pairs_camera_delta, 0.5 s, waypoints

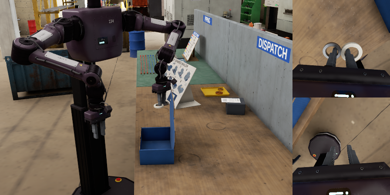R -211 166 1365, 4 94 33, -66 27 -70, 30. L 89 33 1734, 4 94 33, -71 26 -66, 21. Base. Camera 759, -4 -94 -34

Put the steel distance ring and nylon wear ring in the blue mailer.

R: position x=-1 y=+1 z=-1 rotation rx=+0.1 ry=+0.0 rz=+0.0 | L: position x=-1 y=+0 z=-1 rotation rx=+0.1 ry=+0.0 rz=-0.1 grip=-21 | base forward=-2 left=-19 turn_left=+0.0
